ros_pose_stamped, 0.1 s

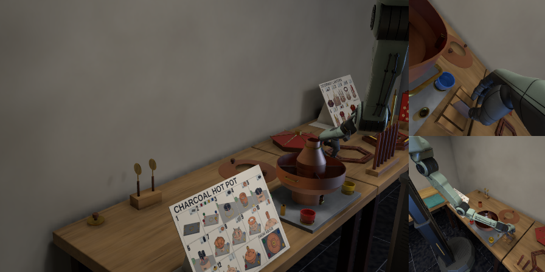R 548 -449 109, 11 -19 -97, 98 17 7, 19, tips 20 37 149, 31 75 150, 9 75 149, -13 48 79. Base. Camera -566 1192 872, 73 -60 -34, -63 -78 2
pose: {position: {x: 0.5480, y: -0.4493, z: 0.1092}, orientation: {x: 0.643, y: 0.758, z: -0.039, w: 0.105}}
gripper: {position: 0.0193}
thumb: {thumb_x: 0.0197, thumb_y: 0.0367, thumb_z: 0.1491}
index: {index_x: 0.0307, index_y: 0.0752, index_z: 0.1501}
middle: {middle_x: 0.0085, middle_y: 0.0749, middle_z: 0.1494}
ring: {ring_x: -0.0134, ring_y: 0.0482, ring_z: 0.0795}
base: {forward: 0.0000, left: 0.0000, turn_left: 0.000}

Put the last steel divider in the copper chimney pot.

pose: {position: {x: 0.5479, y: -0.4484, z: 0.0910}, orientation: {x: 0.643, y: 0.758, z: -0.040, w: 0.105}}
gripper: {position: 0.0108}
thumb: {thumb_x: 0.0197, thumb_y: 0.0437, thumb_z: 0.1491}
index: {index_x: 0.0307, index_y: 0.0692, index_z: 0.1501}
middle: {middle_x: 0.0085, middle_y: 0.0709, middle_z: 0.1504}
ring: {ring_x: -0.0134, ring_y: 0.0488, ring_z: 0.0791}
